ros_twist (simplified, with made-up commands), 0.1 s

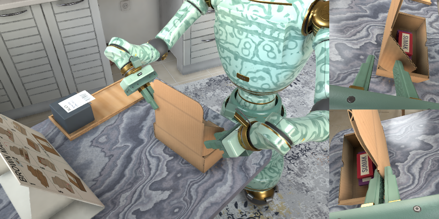R 605 -47 161, 1 76 -64, 100 -2 -1, 4. L 612 185 164, -1 -76 -64, -100 3 -2, 33. Base. Camera 1082 493 752, -52 -55 -65, -70 72 -5

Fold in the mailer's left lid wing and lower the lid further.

right_twist: {linear: {x: 0.000, y: 0.000, z: 0.000}, angular: {x: 0.00, y: 0.00, z: 0.00}}
right_gripper: {position: 0.000}
left_twist: {linear: {x: -0.008, y: -0.060, z: -0.001}, angular: {x: 0.00, y: 0.00, z: 0.00}}
left_gripper: {position: 0.033}
cmd_vel: {linear: {x: 0.000, y: 0.000}, angular: {z: 0.00}}
